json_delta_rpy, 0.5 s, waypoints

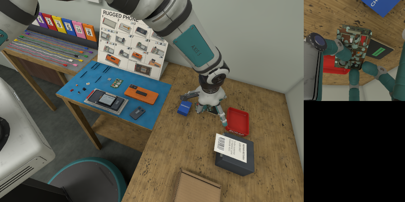R 700 -280 98, 35 -9 -93, 93 -2 36, 25, tips 0 -21 132, 102 -33 138, 12 16 133, -12 16 132, -102 -33 138. Base. Camera 235 -355 604, 47 40 -79, 69 -72 4

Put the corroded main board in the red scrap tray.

{"arm": {"position": {"x": 93.3, "y": -146.5, "z": -8.4}, "rotation": {"roll": 8.6, "pitch": -7.7, "yaw": -20.4}, "grip": 0.14, "thumb": {"thumb_x": 0.0, "thumb_y": 1.6, "thumb_z": -0.2}, "index": {"index_x": -0.3, "index_y": 0.1, "index_z": 0.2}, "middle": {"middle_x": -1.4, "middle_y": -1.3, "middle_z": -1.1}, "ring": {"ring_x": 0.7, "ring_y": -0.7, "ring_z": -0.2}, "little": {"little_x": 0.1, "little_y": -0.1, "little_z": 0.1}}, "base": {"forward": 0.0, "left": 0.1, "turn_left": 0.0}}
